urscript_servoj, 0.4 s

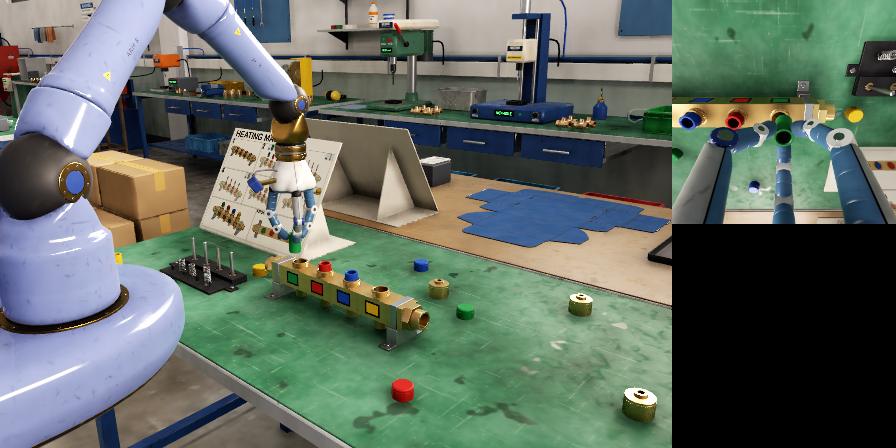R joints -21 38 -15 98 13 46 -60, 537 83 139, -1 0 -100, 51 86 0, 18, tips 0 -17 146, 15 9 146, -15 8 146. Torso joints 589. Base. Camera -203 -758 506, 68 67 -30, 69 -72 -3
servoj([-0.3671, 0.6657, -0.2659, 1.7141, 0.2328, 0.7991, -1.0470])
rq_move(222)
set_thumb([0.000, -0.017, 0.146])
set_index([0.015, 0.009, 0.146])
set_middle([-0.015, 0.008, 0.146])
set_torso([0.589])
set_base([0.000, 0.000, 0.0000])

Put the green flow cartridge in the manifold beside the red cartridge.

servoj([-0.3483, 0.6867, -0.2625, 1.7034, 0.2346, 0.7851, -1.0619])
rq_move(249)
set_thumb([0.000, -0.009, 0.142])
set_index([0.005, 0.003, 0.140])
set_middle([-0.006, 0.003, 0.141])
set_base([0.000, 0.000, 0.0001])
